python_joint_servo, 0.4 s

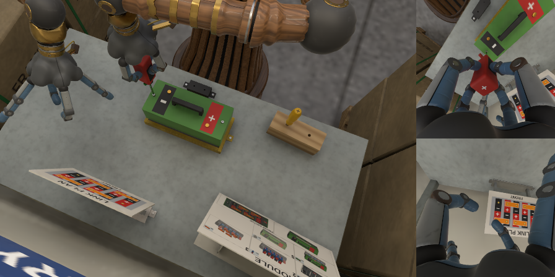R joints 51 96 -87 113 68 -74 9, 783 -214 1098, 54 3 -84, 46 82 33, 48, tips 0 -34 162, 143 0 160, 0 34 163, -143 0 160. L joints 22 108 -86 104 109 -89 -9, 583 -43 1140, -2 -1 -100, 3 100 -1, 35, tips 0 26 177, 28 1 178, 2 -28 178, -26 -1 177. Torso joints 302. Base. Camera 941 303 1897, -29 -12 -95, -38 92 0
right.servo_j([0.898, 1.678, -1.514, 1.964, 1.185, -1.290, 0.164])
right.gripper.move(0.048)
right.move_thumb(0.000, -0.034, 0.162)
right.move_index(0.143, 0.000, 0.160)
right.move_middle(0.000, 0.034, 0.163)
right.move_ring(-0.143, 0.000, 0.160)
left.servo_j([0.391, 1.876, -1.500, 1.820, 1.904, -1.555, -0.163])
left.gripper.move(0.035)
left.move_thumb(0.000, 0.026, 0.177)
left.move_index(0.028, 0.001, 0.178)
left.move_middle(0.002, -0.028, 0.178)
left.move_ring(-0.026, -0.001, 0.177)
torso.move(0.302)
base.move(0.000, 0.000, 0.000)

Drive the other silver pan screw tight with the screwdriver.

right.servo_j([0.896, 1.678, -1.515, 1.962, 1.185, -1.290, 0.163])
right.move_index(0.147, 0.000, 0.157)
right.move_ring(-0.147, 0.000, 0.156)
left.servo_j([0.392, 1.879, -1.513, 1.822, 1.903, -1.541, -0.166])
left.gripper.move(0.020)
left.move_thumb(0.000, 0.000, 0.160)
left.move_index(-0.012, 0.003, 0.151)
left.move_middle(0.001, 0.012, 0.151)
left.move_ring(0.012, -0.003, 0.150)
